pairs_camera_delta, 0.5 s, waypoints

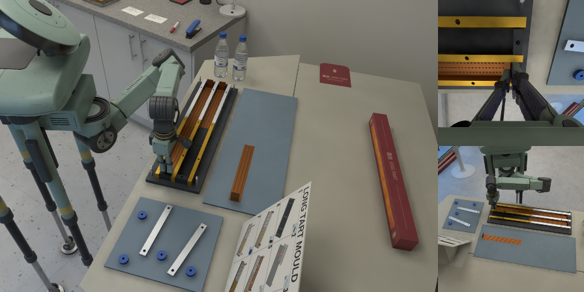R -172 68 1167, -5 72 69, -24 67 -71, 2. Base. Camera 933, 5 -72 -69

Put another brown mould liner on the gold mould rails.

position x=+0 y=+1 z=+1 rotation rx=+0.1 ry=+0.0 rz=+0.0 grip=+11
